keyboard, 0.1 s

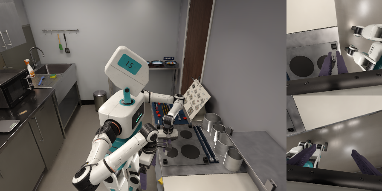R 22 736 565, 0 100 0, -35 0 -94, 128. L 154 912 896, -1 100 1, -100 -1 -5, 15. Base. Camera 1046, 0 47 88, 100 1 0

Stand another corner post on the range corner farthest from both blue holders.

L> f13 x15
